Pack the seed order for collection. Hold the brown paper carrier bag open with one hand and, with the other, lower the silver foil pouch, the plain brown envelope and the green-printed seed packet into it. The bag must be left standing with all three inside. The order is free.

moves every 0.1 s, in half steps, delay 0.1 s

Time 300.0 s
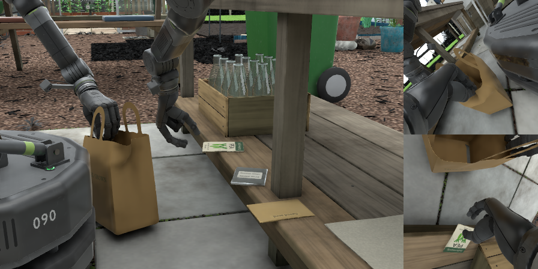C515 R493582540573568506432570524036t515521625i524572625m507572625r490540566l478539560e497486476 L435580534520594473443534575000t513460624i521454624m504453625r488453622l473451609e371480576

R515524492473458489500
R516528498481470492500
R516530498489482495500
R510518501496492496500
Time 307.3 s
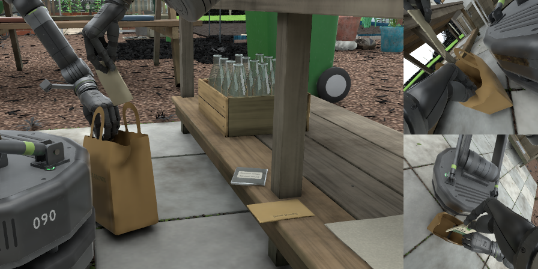C515 R448530513514599510418517445000t507543625i523545624m508558628r490543556l478542551e497488460 L435580534520594473443534575000t513460624i521454624m505453625r488453622l473451609e371480576

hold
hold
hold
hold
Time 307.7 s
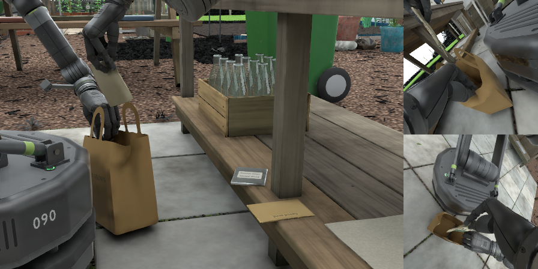C515 R448530513514599510418517445000t506543624i523543623m508558628r490543556l478542551e498488460 L435580534520594473443534575000t513460624i521454624m505453625r488453622l473451609e371480576

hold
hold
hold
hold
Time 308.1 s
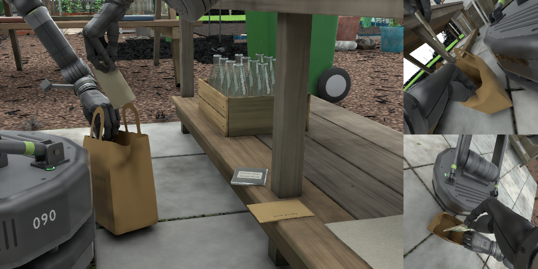C515 R448530513514599510418517445000t508543625i524545624m508558628r490543556l478542551e498488460 L435580534520594473443534575000t513460624i521454624m505453625r488453622l473451609e371480576

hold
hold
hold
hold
